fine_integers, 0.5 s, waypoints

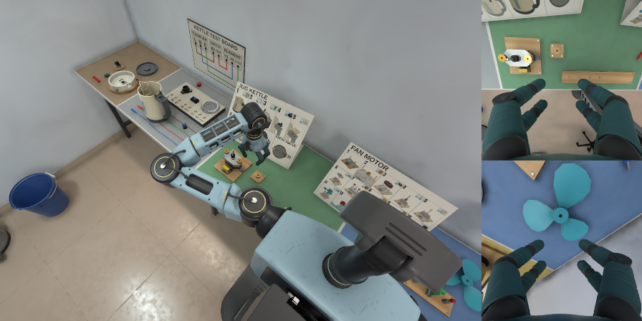R 542 -515 143, 17 -19 -97, 73 68 -1, 49, tips 19 -33 131, 19 33 131, -19 33 131, -19 -33 131. L 293 399 272, 7 -5 -100, 2 -100 5, 46, tips 19 31 131, 19 -31 131, -19 -31 131, -19 31 131. Base. Camera -152 114 1020, 44 35 -83, 65 -76 2
54190,-51502,14265,11611,26603,-1588,4945,1853,-3310,13094,1857,3255,13102,-1857,3273,13097,-1857,-3303,13088,29287,39942,27170,30864,272,1020,4606,1875,3092,13139,1857,-3133,13108,-1857,-3093,13118,-1857,3073,13069,0,0,0

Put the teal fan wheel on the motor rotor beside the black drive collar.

53831,-51557,3147,11699,26483,-1574,4984,1853,-3268,13097,1857,3265,13097,-1857,3300,13099,-1857,-3311,13083,29290,39963,27154,30867,271,1017,4629,1874,3086,13142,1857,-3105,13103,-1857,-3122,13122,-1857,3094,13069,-1,-7,-1
